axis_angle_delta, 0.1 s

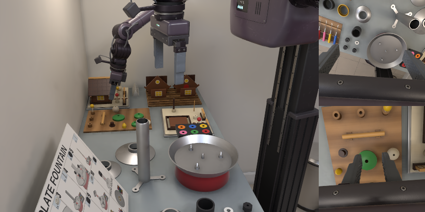R 488 -441 117, 25 -6 -97, -27 -96 -1, 34. L 474 169 427, 0 0 -100, 0 -100 0, 110. Base. Camera 741 804 665, -32 -84 -43, -93 36 0

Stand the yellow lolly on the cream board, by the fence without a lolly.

right position: 4.3 -3.5 -0.4; rotation: -0.91 -0.33 -0.25 0.3
left position: 0.0 0.0 0.0; rotation: -0.93 0.36 0.06 0.1
base: 0.0 0.0 0.0
